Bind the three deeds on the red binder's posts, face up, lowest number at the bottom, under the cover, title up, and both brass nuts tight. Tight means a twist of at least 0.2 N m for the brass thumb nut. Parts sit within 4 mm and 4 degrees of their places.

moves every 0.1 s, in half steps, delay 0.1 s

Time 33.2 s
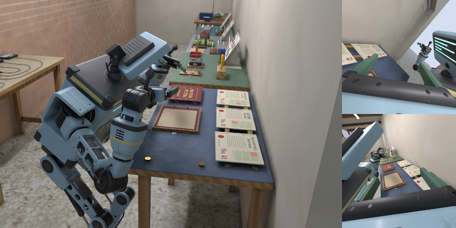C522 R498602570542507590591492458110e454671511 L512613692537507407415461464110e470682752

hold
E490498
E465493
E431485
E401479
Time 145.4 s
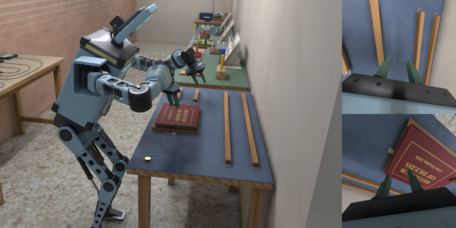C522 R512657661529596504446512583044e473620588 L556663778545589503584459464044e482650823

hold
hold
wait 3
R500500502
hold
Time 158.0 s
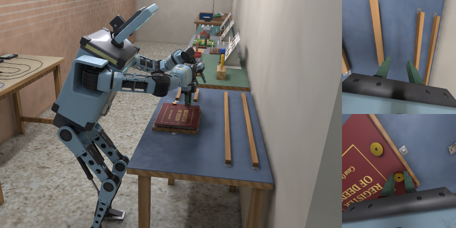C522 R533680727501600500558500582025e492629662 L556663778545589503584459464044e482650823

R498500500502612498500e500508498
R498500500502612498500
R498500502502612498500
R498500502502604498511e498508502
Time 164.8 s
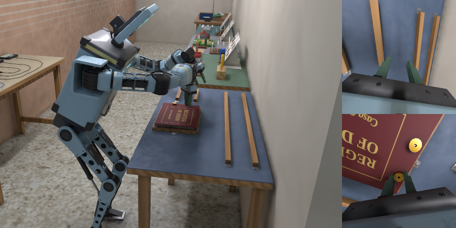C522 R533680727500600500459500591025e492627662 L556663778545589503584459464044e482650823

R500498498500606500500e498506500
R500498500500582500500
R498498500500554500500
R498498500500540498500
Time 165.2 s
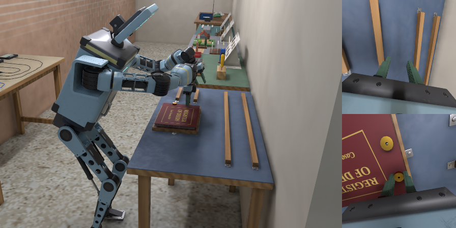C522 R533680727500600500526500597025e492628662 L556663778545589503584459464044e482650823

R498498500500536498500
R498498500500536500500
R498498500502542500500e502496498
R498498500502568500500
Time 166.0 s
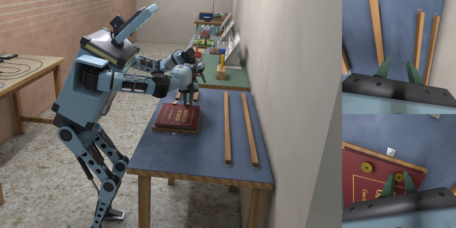C522 R533680727500600500595500531025e492630662 L556663778545589503584459464044e482650823

R498498500500604498511
R498498500500566498500
hold
hold
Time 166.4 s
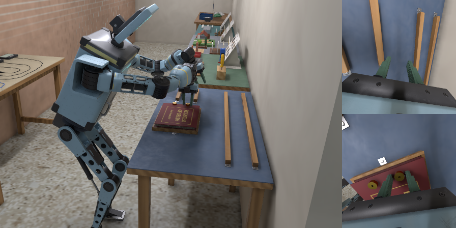C522 R532679727500600500596500471036e491632663 L556663778545589503584459464044e482650823

R500502500500492500500
R500502500500454502500
R500500500500412502500e504486498
R500498500500392500500
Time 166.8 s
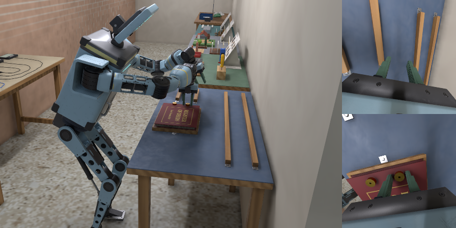C522 R532680727500600500600500494036e491632663 L556663778545589503584459464044e482650823

R500500500500388500500
R500502500498388502500
R502500500498388502500e502488502
R500498502498388502500
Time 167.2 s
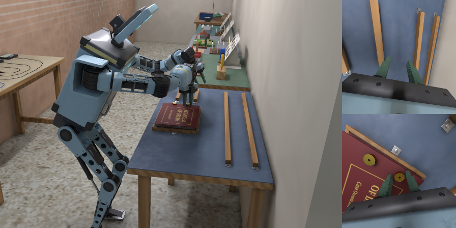C522 R532680727500600500571500570036e492630662 L556663778545589503584459464044e482650823

R500498500498388502500
R500500500500388502500
R500500498500388502500e502492494
R500500498498388502500
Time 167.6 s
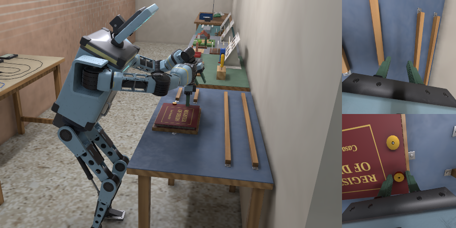C522 R532679727500600500496500600036e492628662 L556663778545589503584459464044e482650823

R500500500498388500500
R500500502500388502500e502492500
R500500500500388502500
R500500500498388502500
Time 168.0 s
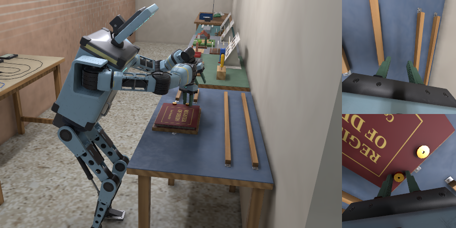C522 R533679727500600500423500563036e492626662 L556663778545589503584459464044e482650823

R500500500498388500500
R500500500500388502500e502490502
R500500500500388502500
R500500500500388500500
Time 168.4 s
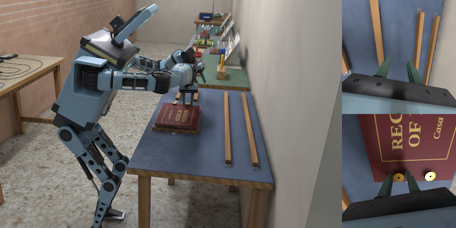C522 R533679727500600500401500484036e492625661 L556663778545589503584459464044e482650823

R500500500498392500500
R500500500498418500500
R500500500500448500500
R500500500500462502500
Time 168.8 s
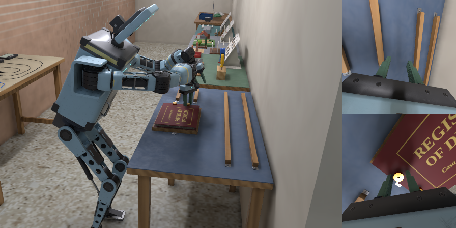C522 R532680727500600500434500425036e493625661 L556663778545589503584459464044e482650823

R502500500500464502500e500492502
R500500500500462500500
R500498500500458500500
R500500500498432500500
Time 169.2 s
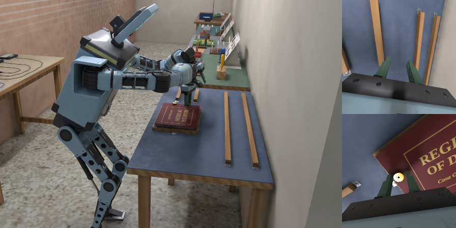C522 R532679727500600500458500409036e493624661 L556663778545589503584459464044e482650823

R500500500498404500500
R500500500500392502500
R500500500500390502500e502492500
R500500500498388502500
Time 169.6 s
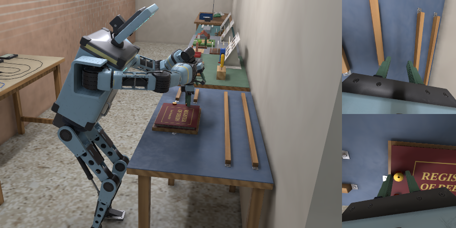C522 R532679727500600500526500404036e493624661 L556663778545589503584459464044e482650823

R500500500498394500500
R500500500500434502500
R500500500
R500500500500496500500
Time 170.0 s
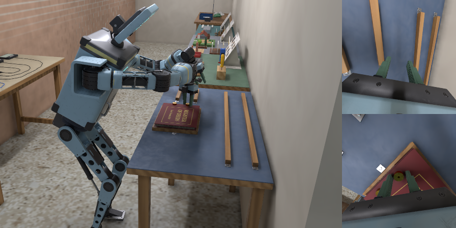C522 R533679727500600500577500436036e493623661 L556663778545589503584459464044e482650823

hold
R500500500
R500500500500502500464
hold
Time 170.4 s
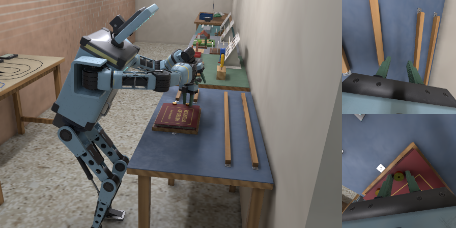C522 R532679727500600500577500436035e493623661 L556663778545589503584459464044e482650823

hold
hold
R500500500500508500500
R500500500500546500500
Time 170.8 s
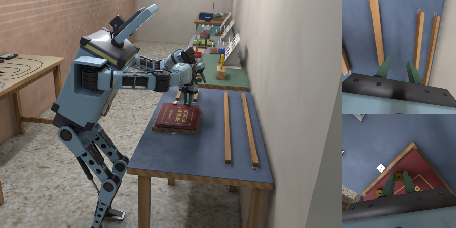C522 R532679727500600500576500435023e493623661 L556663778545589503584459464044e482650823

R500500500502588498500e502498500
R500500500502608498500
R500500500502612498500
R500500500500612498500e500500502
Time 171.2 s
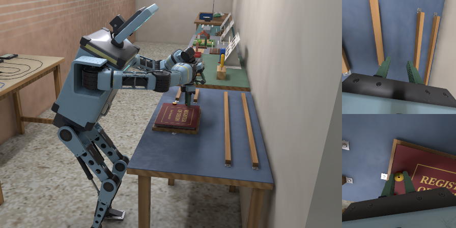C522 R532679727500600500522500403023e493623661 L556663778545589503584459464044e482650823

R500500500500612498500
R500500500500612498500
R500500500500612498500
R500500500500612498500e498500498
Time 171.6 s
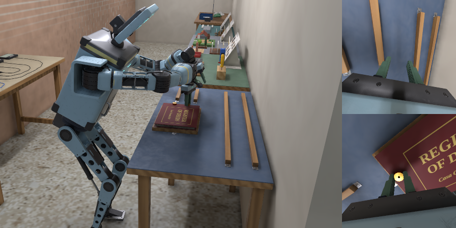C522 R532680727500600500442500418023e493624662 L556663778545589503584459464044e482650823

R500500500502612498500
R500500500502612498500
R500500500500612498500
R500500500500612498500e500500500
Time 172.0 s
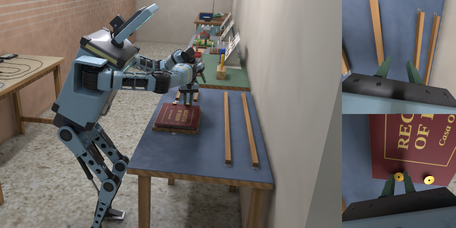C522 R533680727499600500401500488023e492625662 L556663778545589503584459464044e482650823

R500500500500608498500
R500500500500582498500
R500500500500554498500
R498498500500540498500
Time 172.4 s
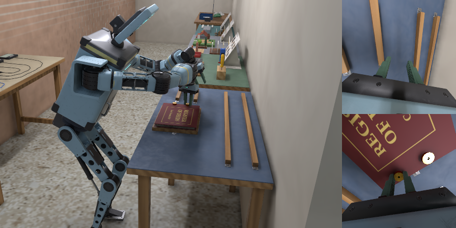C522 R533680727499600500416499554023e492626662 L556663778545589503584459464044e482650823

R498498500500536498500
R498498500500536498500
R500498500500536498500
R500498500500536498500e500494498
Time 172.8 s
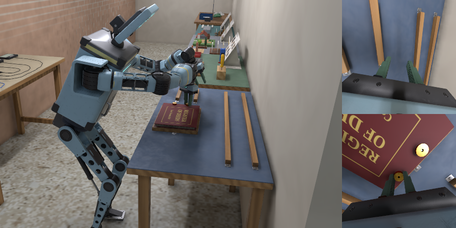C522 R533680727500600500434499576023e492627662 L556663778545589503584459464044e482650823

R500498500500536498500
R498498500500538498500
R498498500500538498500
R498498500500536498500
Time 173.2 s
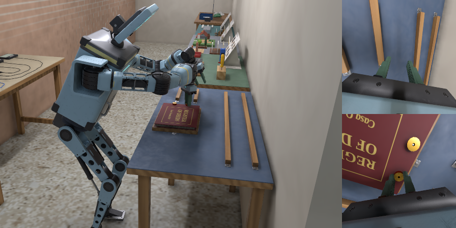C522 R533680727500600500458500591023e492626662 L556663778545589503584459464044e482650823

R498498500500542500500
R498498500500568500500
R498498500500590498500e500500500
R498498500500578498500
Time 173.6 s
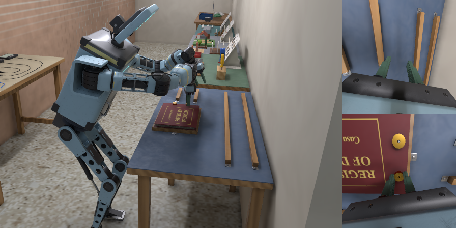C522 R533680727500600500500500600023e492627662 L556663778545589503584459464044e482650823

R498498500500552500500
R498498500500540500500
R498498500500538500500
R498498500500536500500
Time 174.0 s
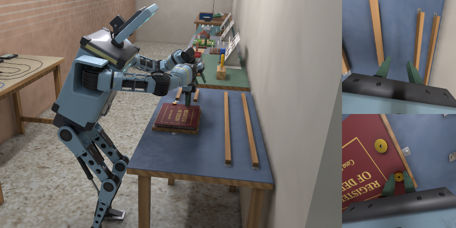C522 R533680727500600500540500592023e492628662 L556663778545589503584459464044e482650823

R498498500502540498500
R498498500502568498500e502502498
R498498500502596498500
R498498500502608498500
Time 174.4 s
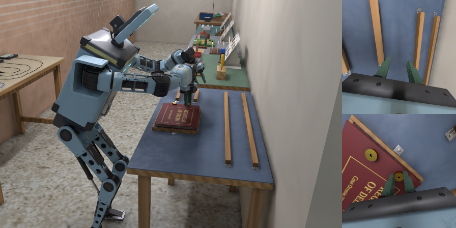C522 R533680727500600500575500566023e492629662 L556663778545589503584459464044e482650823

R498498500502612498500e500506500
R498498502502612498500
R498498502502604498513
R498498502502566498500
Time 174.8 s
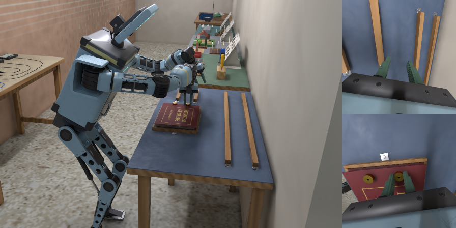C522 R533680727500600500600500490024e491630663 L556663778545589503584459464044e482650823

R500500500500524498500
hold
R502500500500492500500
R500500500500454500500
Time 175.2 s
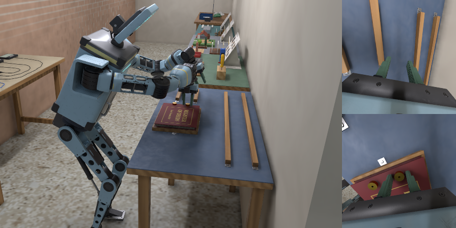C522 R532679727500600500596500471036e491631663 L556663778545589503584459464044e482650823

R500500500500412500500e504488496
R500500500500392502500
R500500500498388502500
R500502500498388502500
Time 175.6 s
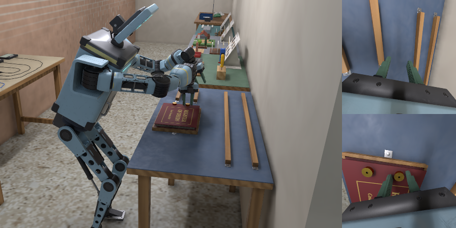C522 R533679727500600500594500535036e492630662 L556663778545589503584459464044e482650823

R500500500500388502500e504488498
R500500500500388502500
R500500498498388500500
R500500500498388502500
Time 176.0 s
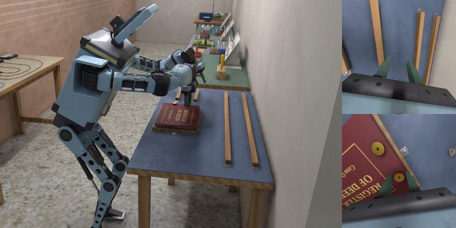C522 R532680727500600500537500593036e492628662 L556663778545589503584459464044e482650823

R502500500498388502500e500490500
R500500502500388502500
R500500500500388502500
R500500500498388502500
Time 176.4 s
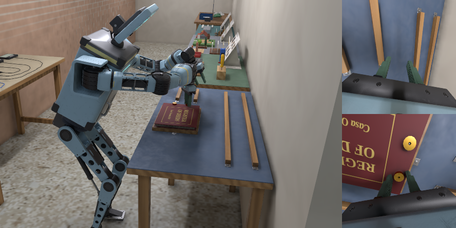C522 R533680727500600500455500589036e492627662 L556663778545589503584459464044e482650823

R500500500498388500500e502490500
R500500500500388502500
R500500498500388502500
R500500500498388502500
